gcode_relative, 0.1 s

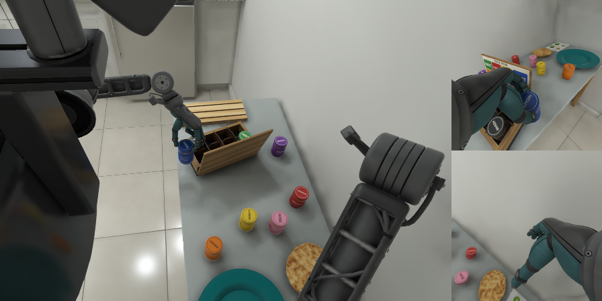R 630 -20 484, 5 9 -99, 97 25 7, 96, tips 15 -12 123, 21 106 124, 4 106 125, -13 107 122. L 276 375 178, -16 -39 -91, -93 36 1, 48, tips 15 -15 124, 24 -77 125, 6 -78 125, -10 -42 56. Base. Camera 254 -237 943, 16 60 -79, 98 -15 8

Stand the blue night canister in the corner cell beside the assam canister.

T2 G91 G1 X15.2 Y9.6 Z-1.4 A-0.2 B-0.1 C2.3 S32.8
